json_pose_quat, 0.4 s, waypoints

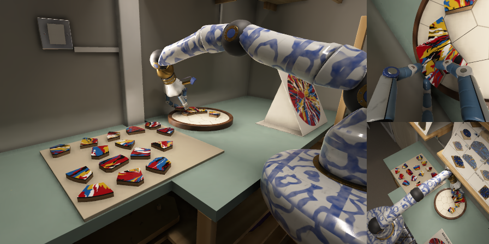R 727 -121 53, 11 -58 -81, -15 79 -59, 36, tips 0 -22 145, 25 11 146, -25 12 146. Base. Camera 28 541 294, 68 -66 -32, -69 -72 1
{"arm": {"position": [0.727, -0.121, 0.053], "rotation": [0.029, -0.090, 0.947, -0.308], "gripper": 0.036, "thumb": [0.000, -0.022, 0.145], "index": [0.025, 0.011, 0.146], "middle": [-0.025, 0.012, 0.146]}, "base": [0.000, 0.000, 0.000]}

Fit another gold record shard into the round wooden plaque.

{"arm": {"position": [0.727, -0.121, 0.054], "gripper": 0.056, "thumb": [0.000, -0.036, 0.147], "index": [0.031, 0.018, 0.147], "middle": [-0.031, 0.018, 0.147]}}
